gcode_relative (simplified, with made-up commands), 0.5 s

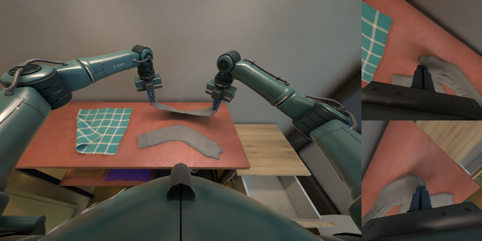R 534 -162 892, 0 0 -100, -63 -78 0, 2. L 595 143 893, 0 0 -100, 31 -95 0, 3. Base. Head 0 47. Camera 109 0 1265, 68 0 -73, 0 -100 0

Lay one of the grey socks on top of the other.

T1 G91 G1 X-16.0 Y1.0 Z4.1 A0.0 B0.0 C0.0 S1.2
T2 G91 G1 X-18.0 Y1.8 Z3.6 A-0.1 B0.0 C0.5 S0.9
